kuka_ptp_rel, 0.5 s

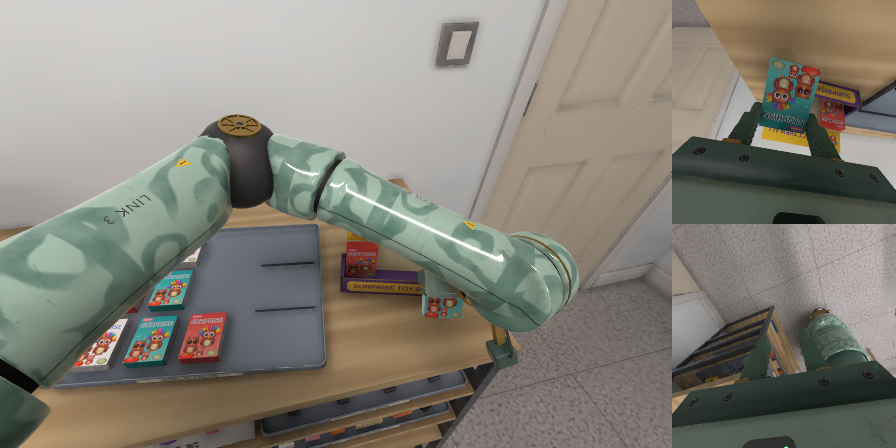R joints 84 65 -79 107 -132 109 70, 461 -340 97, 1 0 -100, -89 -45 0, 39. L joints 99 3 -102 99 93 -119 -23, 512 -7 120, 60 22 -77, -34 94 0, 58. Torso joints 313. Base. Head 22 41. Camera 154 32 507, 70 28 -66, 37 -93 0

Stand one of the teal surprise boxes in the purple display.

L: PTP_REL {A1 -0.38, A2 -0.90, A3 -6.29, A4 -1.27, A5 -11.82, A6 -2.34, A7 3.48}
L: GRIP(54.1)
